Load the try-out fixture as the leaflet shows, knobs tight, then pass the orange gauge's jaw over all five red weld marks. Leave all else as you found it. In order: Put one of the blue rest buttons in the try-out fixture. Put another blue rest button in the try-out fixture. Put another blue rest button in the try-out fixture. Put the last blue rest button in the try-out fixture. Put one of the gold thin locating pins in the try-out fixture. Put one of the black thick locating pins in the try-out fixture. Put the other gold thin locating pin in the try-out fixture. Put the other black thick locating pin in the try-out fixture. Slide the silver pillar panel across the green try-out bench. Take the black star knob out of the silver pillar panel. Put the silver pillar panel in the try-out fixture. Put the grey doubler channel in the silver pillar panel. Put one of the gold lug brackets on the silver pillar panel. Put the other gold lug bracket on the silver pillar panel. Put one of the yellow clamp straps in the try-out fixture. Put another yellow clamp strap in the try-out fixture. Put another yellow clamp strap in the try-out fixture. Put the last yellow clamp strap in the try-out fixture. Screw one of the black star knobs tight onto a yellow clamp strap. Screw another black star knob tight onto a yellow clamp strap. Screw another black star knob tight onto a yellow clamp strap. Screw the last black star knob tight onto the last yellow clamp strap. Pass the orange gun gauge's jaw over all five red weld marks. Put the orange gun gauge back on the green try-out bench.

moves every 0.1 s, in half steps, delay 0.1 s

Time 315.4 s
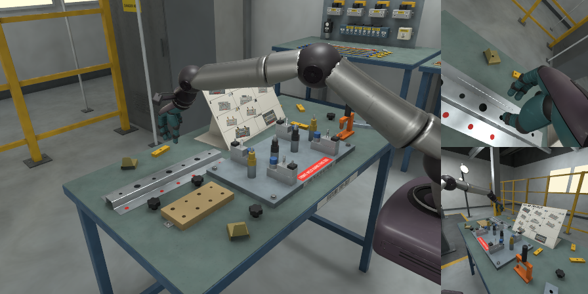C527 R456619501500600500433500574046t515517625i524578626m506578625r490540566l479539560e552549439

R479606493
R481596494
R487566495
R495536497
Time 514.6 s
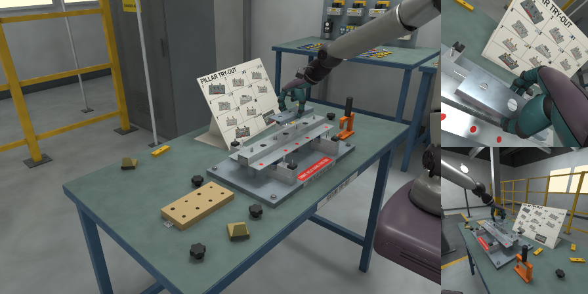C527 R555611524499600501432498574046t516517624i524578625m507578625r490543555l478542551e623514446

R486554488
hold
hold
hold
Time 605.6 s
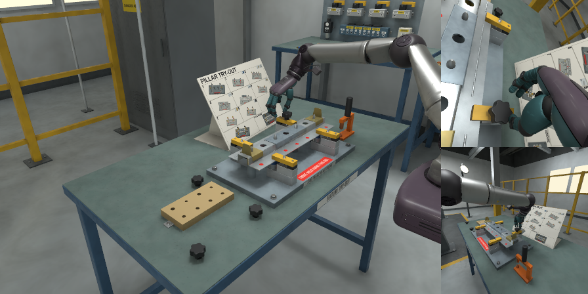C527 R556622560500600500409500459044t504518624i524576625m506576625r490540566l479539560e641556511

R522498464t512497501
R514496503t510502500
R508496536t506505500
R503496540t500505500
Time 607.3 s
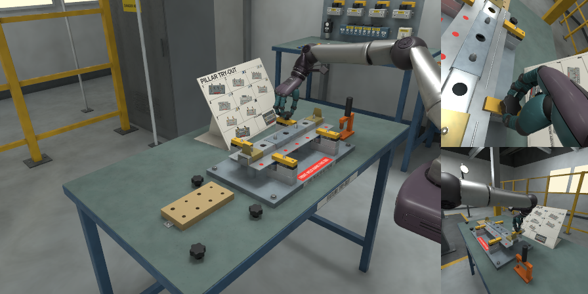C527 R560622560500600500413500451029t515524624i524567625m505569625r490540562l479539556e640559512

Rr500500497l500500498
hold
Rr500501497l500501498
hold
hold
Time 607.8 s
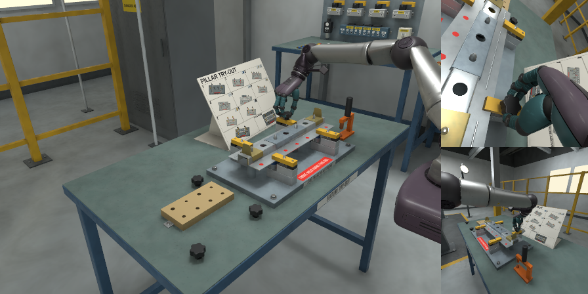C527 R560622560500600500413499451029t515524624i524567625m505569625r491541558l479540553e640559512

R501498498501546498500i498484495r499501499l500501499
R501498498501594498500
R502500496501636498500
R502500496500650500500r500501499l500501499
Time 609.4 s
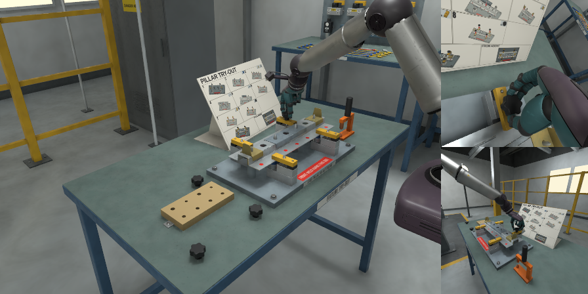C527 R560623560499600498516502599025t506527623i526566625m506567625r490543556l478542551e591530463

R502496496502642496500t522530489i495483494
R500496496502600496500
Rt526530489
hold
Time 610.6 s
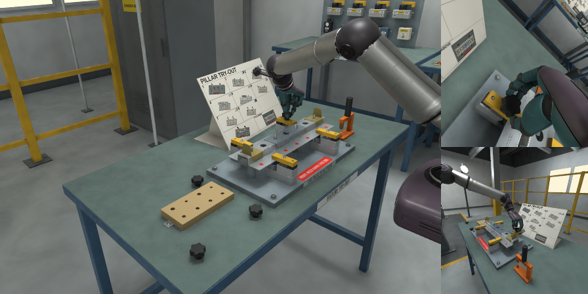C527 R560622560500600500554500584028t501526622i527568625m506570625r490543556l478542551e584536461

Rt507486501i500514500m500512500r500500503
Rt510490502i497512500m500508500r500499504l501498505
Rt509495501i497506500r500498507l501499503
R501498498500500500500t506499501l501499506
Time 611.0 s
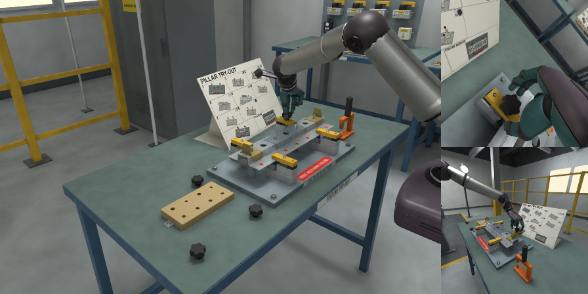C527 R560622560500600500547500588053t511513624i525581625m506580625r490541561l479540555e585535461

R501490498t504502500i499497500m500498500r500499504
R499468497500498500500r500500502l500499504
R491450491500490500500r500500502
R478440479500478500500
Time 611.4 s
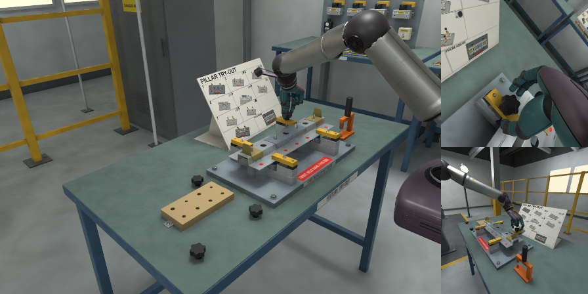C527 R559619560500600500546500589049t514515624i524579625m506579625r490540565l479539559e586534460

R461448463500462500500
R440464447500444500500
R422482430500426500500t500498500i500502500m500502500
R403500415500408500500
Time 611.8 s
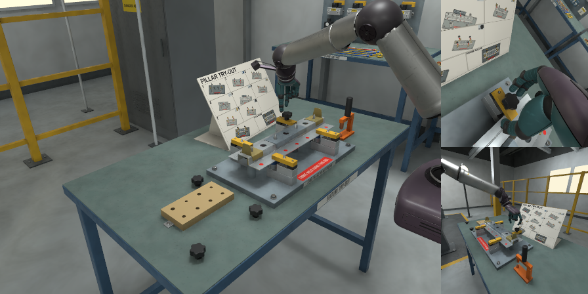C527 R551612553500600500522500598049t515515624i524579625m506579625r490540566l479539560e591527455

R390512401500394500500i500502500
R377522391500382500500
R371528386499376502500
R369530382499374502500
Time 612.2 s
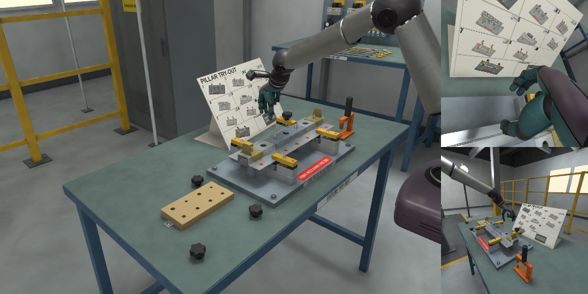C527 R533615537501600500462501593052t514513624i524581625m506580625r490540566l479539560e599522455

R367532381499372502500
R367530381501372503500
R364528382498372504500
R366526383498372504500
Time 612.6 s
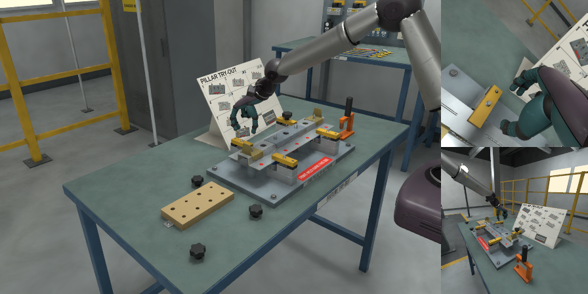C527 R512621518503600501412502547052t514513624i524581625m506580625r490540566l479539560e604526470

R365526385497374505500
R368528387497376505500
R376532393497382505500
R390540405496394503500
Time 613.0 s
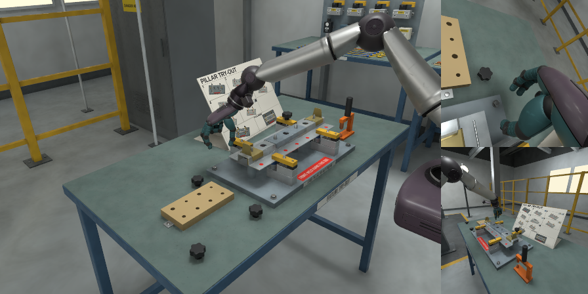C527 R490626499501600501402502481052t514513624i524581625m506581625r490540566l479539560e597544487

R411548421496410503500
R436554442496434503500
R459552459497456501500
R479536477499476502500
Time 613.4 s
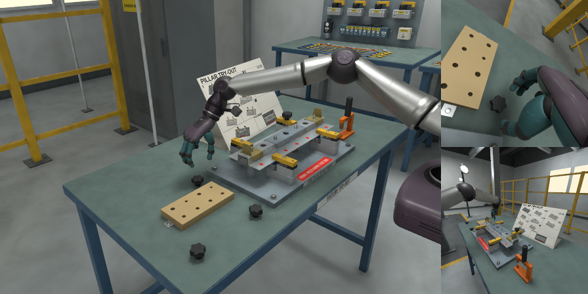C527 R478634488500600500418500443052t514513624i524581625m506581625r490540566l479539560e583565488

R492518489
hold
hold
hold
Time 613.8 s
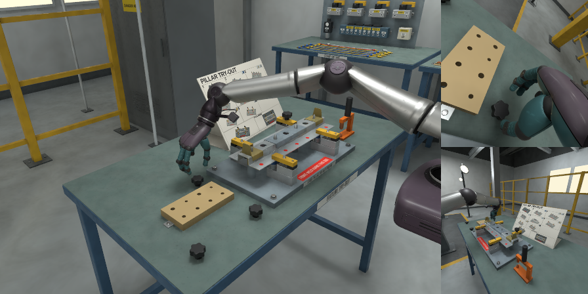C527 R476636487500600500421500439052t514513624i524581625m506581625r490540566l479539560e581568488

hold
hold
R504498500
hold
hold
R504496502
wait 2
R503498499
R503500499t501503500i500497500m500497500
R503516499t501505500i500498500m500498500
R502536501t500502500i500498500m500498500
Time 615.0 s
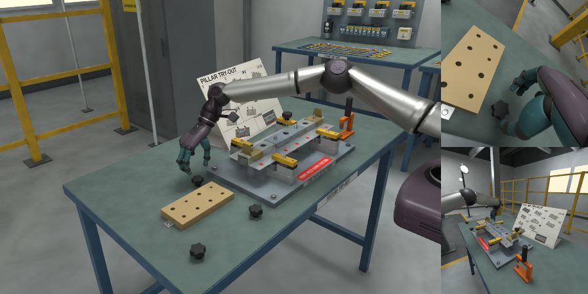C527 R476636487500600500421500439050t515515624i524579625m506579625r490540566l479539560e581568488

R502552501500502500500t500505500i500498500m500498500
R502558501t500501500
R502546501t500503500i500495500m500495500
R503532499t500503500i500495500m500495500
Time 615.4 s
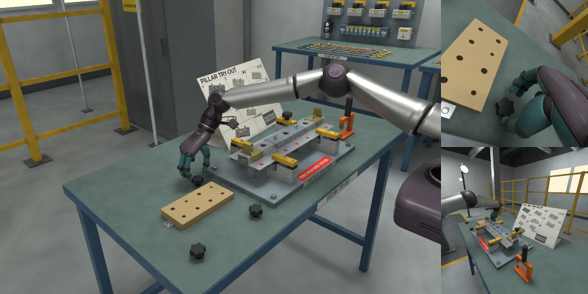C527 R476644487500600500420500439043t515518624i524577625m506577625r490540566l479539560e580572488

Ri500495500m500495500
Rt500503500i500495500m500495500
Rt500503500i500495500m500495500
Rt500503500i500495500m500495500
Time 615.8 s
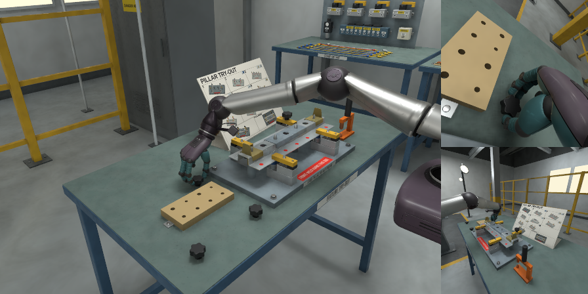C527 R476647487500600500420500439034t515522624i524570625m506570625r490540566l479539560e580573489

Rt500499500i500499500m500499500
Rt501509498i499496499m500496498r500500499l500500499
Rt502521495i499491497m500492496r500500497l501500497
Rt502529491i498487496m500488495
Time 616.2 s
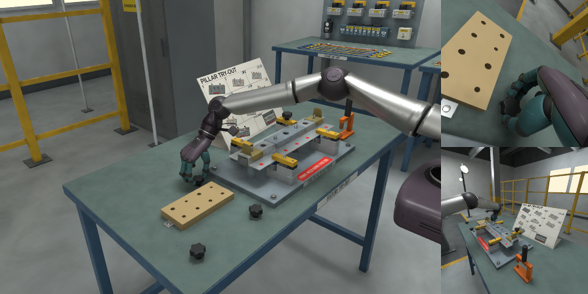C527 R476647487500600500420500439030t515523624i524568625m506568625r490540565l479539559e580573489

Rt502527492r500500497l501501497
Rt502527492i498486497m499487496r500500497l501500497
R504496500r500500497l500500498
R505478503i499486496r500500497l500500498
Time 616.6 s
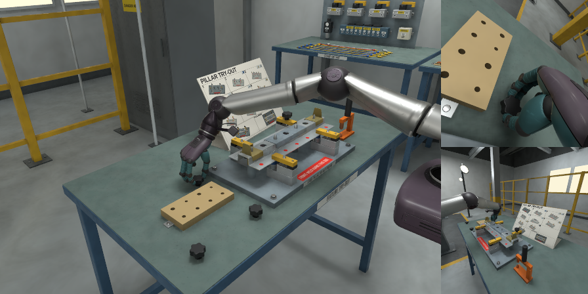C527 R476647487500600500420500439029t515524624i523568626m506568625r491540561l479539555e580573489

R511454506500498500500
R524430515500494500500m500487495r500501497l500501498
R538416526500488500500e532468517
R561412543500482500500e546464528
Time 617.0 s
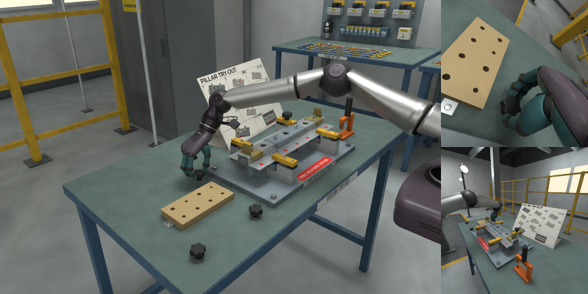C527 R479639489500600500422500437029t515523624i524567625m506567625r491541558l479540553e582569490

R579412555499476502500i498487496r499501499l500501499
R601416569499472502500
R616418580499466502500
R626424586498464499500r500501499l500501499
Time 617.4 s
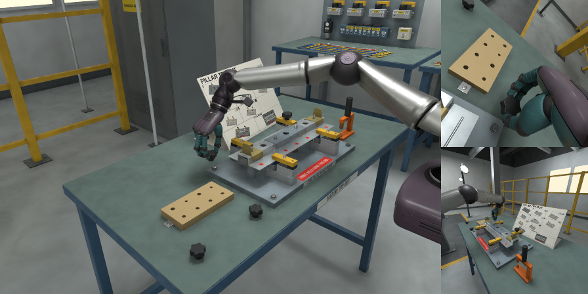C527 R492626499499600500431500427029t515524624i524567625m506567625r490542557l478541552e593562496

R630432587498462499500
R615452577498466499500
R593472563500472500500
R560490540500482500500
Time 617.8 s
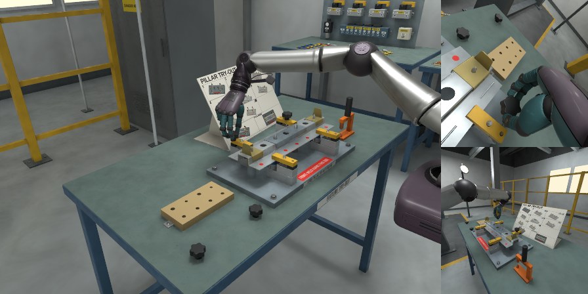C527 R510617512499600500446499416029t515524624i524567625m506567625r490542556l478542551e602559501

hold
R514500508
hold
hold
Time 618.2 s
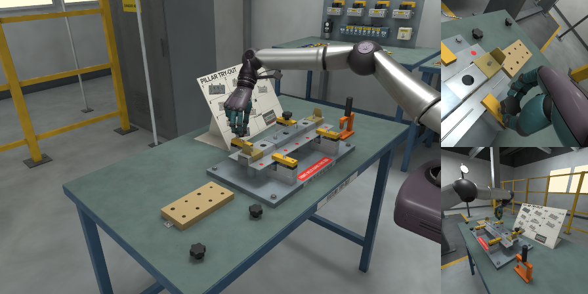C527 R514617515499600500450499414029t515524624i524567625m506567625r490542556l478542551e604559502

hold
R504506497497500501500
R504514497496500503500
R504520497
R504520497499508502500
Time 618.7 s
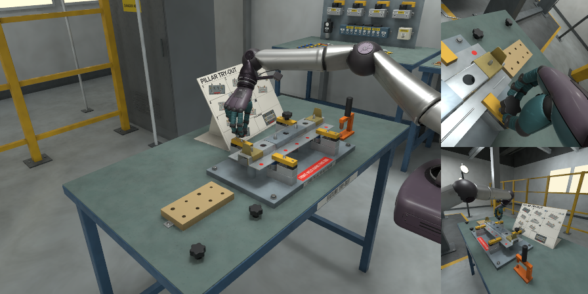C527 R514618514498600498450498414029t515524624i524567625m506567625r490542556l478542551e604560503

R501514498499546502500
R501506498500590500500
R501500498500630500500
R501500498500648500500
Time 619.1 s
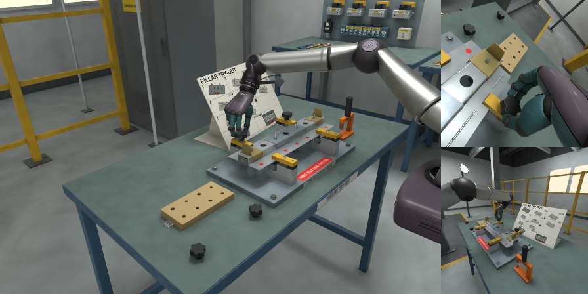C527 R514621514498600499428498430029t515524624i524567625m506568625r490542556l478542551e614551502

R503500499501650503500
R503502499501642503500
R503502499501630503500t505528491r500501500
R503502499501616503500
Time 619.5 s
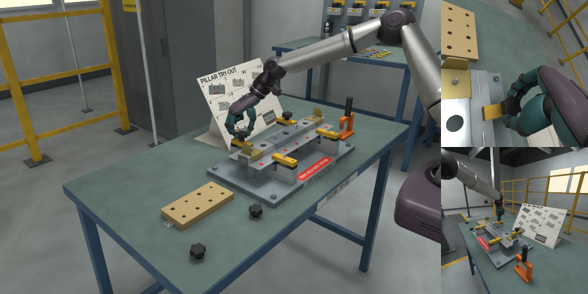C527 R513621514499600501400499502029t513524624i524567625m506568625r490542556l478542551e615530485

R504500500502606501500e412440337
R504500500502600501500e408466347
R503500499502598501500
R503500499503598499500e404506358
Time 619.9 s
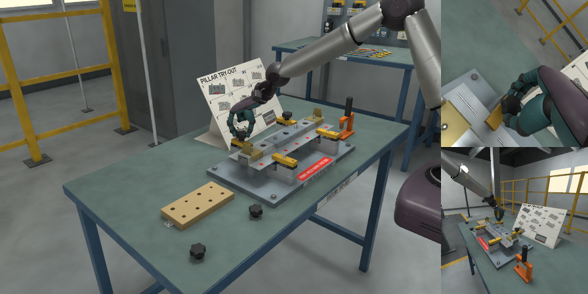C527 R513621515499600501417499556029t515524624i524568625m506568625r490543556l478542551e602522461

R503500499503602499500
R502496501504616497500
R502492501504632497500
R503490499505610498500
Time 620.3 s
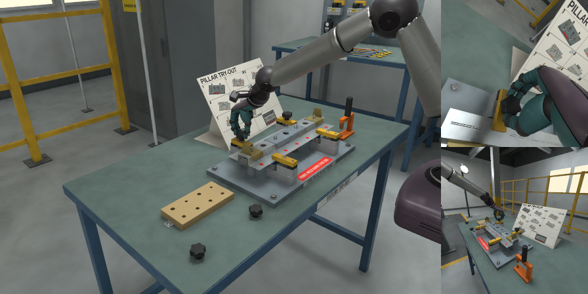C527 R513621515500600501461499592029t516524624i524568625m506568625r490543556l478542551e587527442

R501490498505572498500
hold
hold
hold
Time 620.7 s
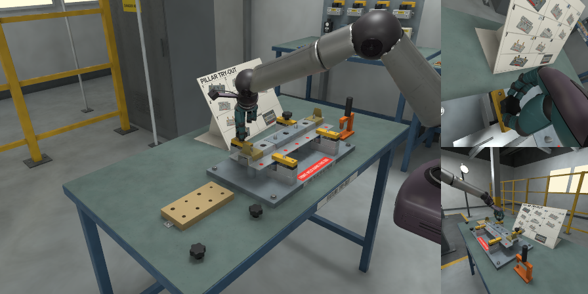C527 R513621515501600502500498600029t515524624i524568625m506568625r490543556l478542551e580533436

hold
R505496507497500501500t503523493i498488496m499488495
R503498515495498504500t501510498i499495499m500495498
R487498525494488503500t500499500i500501500m500501500
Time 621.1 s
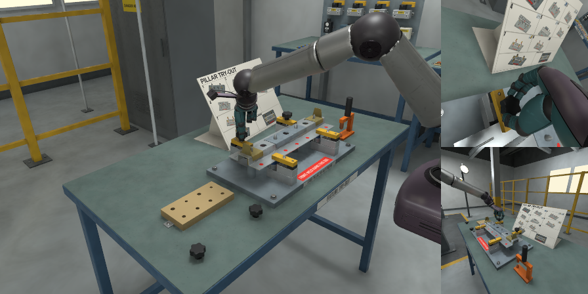C527 R513621515501600502500498600029t515524624i523568625m506568625r490543556l478542551e580533437

R468498533496478503500t500498500i501503500m500504500
R461500542499470502500t501499499i501507500m500507500
R468502551500466500500t502500499i500508500m500508500r500498503l501498502
R491502554500464500500t501504499r500499503l500499503
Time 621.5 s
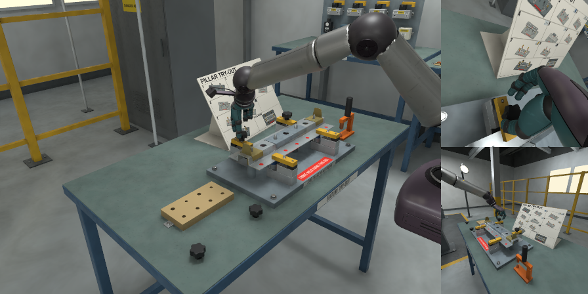C527 R508620519500600500489500599044t515513624i524572625m506572625r490543556l478542551e580534444

R513502551500462500500t499506500r500498506l500498506
R535500535500462500500t497507500r500500504l500499504
R548500517500462500500t494506500r500500504
R550502489500462500500t491502500r500500502l501500502
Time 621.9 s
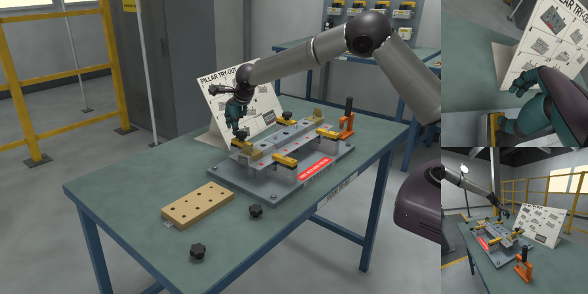C527 R509620527500600500470500595041t521521624i524576625m506577625r490541562l478539557e584531450

R542504466500462500500t492497500r500500502
R521504445500460500500t494494500r500500502l500500502
R501504439500462500500t497492501
R475504441500462500500t500491501r500499501l500500501
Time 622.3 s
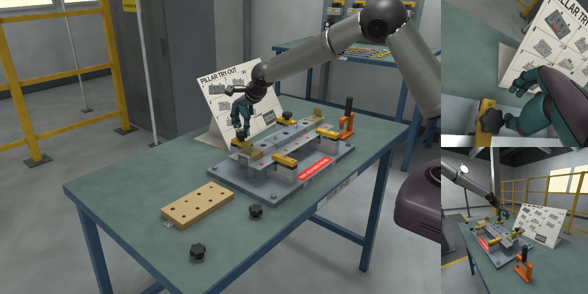C527 R515620523500600500452500588038t510524623i524576625m506577625r490541565l478539559e592525451

R456504451500462500500t504491501
R443504471498462499500t507494501r500499501
R438502493497462501500t510499501
R448502519499462502500t510505501
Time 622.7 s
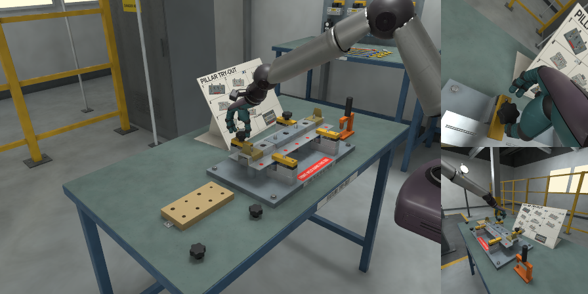C527 R508621516501600500435500576054t509507624i524576625m506577625r490540566l478539559e593526455

R466502536499462502500t508510501
R494500545499462502500t503512500
R517500544499462502500t499512499
R538500530499462502500t496509499
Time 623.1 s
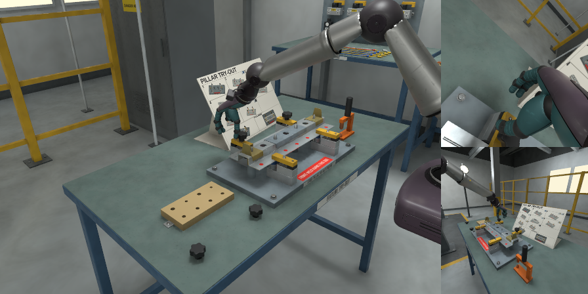C527 R502621520501600500421501561046t524516625i524576625m506577625r490540566l478539559e596530468

R551502512500462500500t494503500
R553502483500462500500t492497501
R546502462500462500500t491491501
R528504440500462500500t494487501
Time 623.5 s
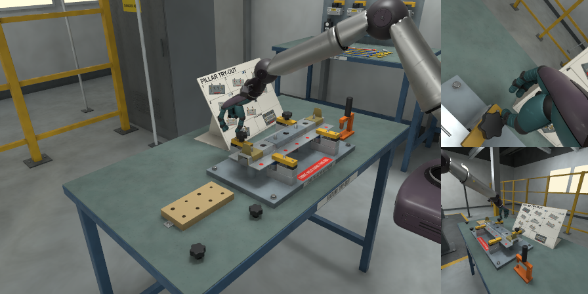C527 R509621523500600500411500545032t516530623i524576625m506577625r490540566l478539559e605528476

R506504430497462501500t498485501
R482504433497462501500t503488501
R460502444497462501500t506493501
R448502467498462499500t509500501
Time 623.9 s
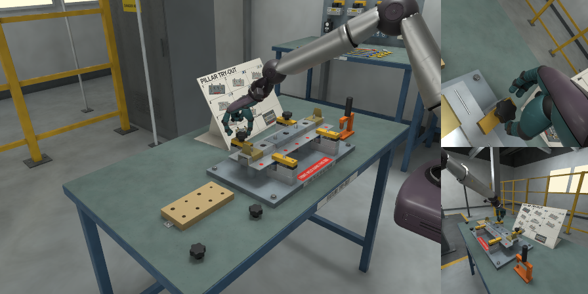C527 R510621514500600500403500526051t508510624i524576625m506577625r490540566l478539559e609529480

R445502488498462499500t509505501
R454502513499462502500t506511501
R471500532499462502500t501514500
R498500545499462502500t496514500
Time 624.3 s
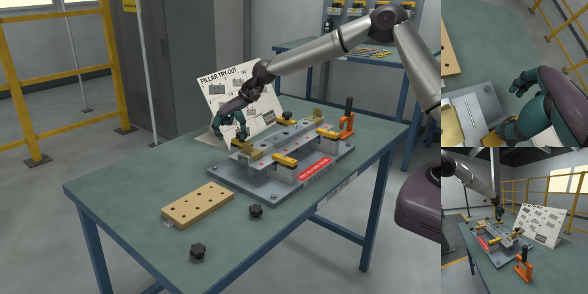C527 R502621512501600500400501506052t523509625i524576625m506577625r490540566l478539559e606537487

R523500545499462502500t494509499
R545502530499462502500t492503500e540540556
R559502509499462502500t491496500
R560504483500460500500t492491501
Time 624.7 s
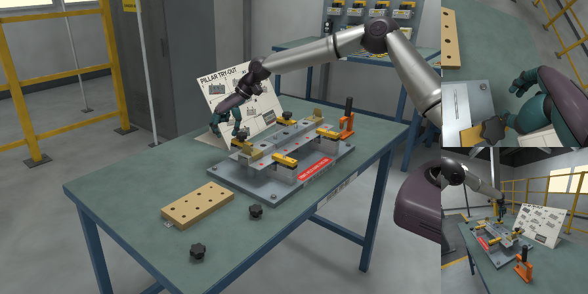C527 R503621518500600500401500486032t517530623i524576625m506577625r490540566l478539559e611543495

R554504459500460500500t497487502
R535502441498460499500t501486502
R513502432498462499500t506489501
R488502434498462499500t508495501
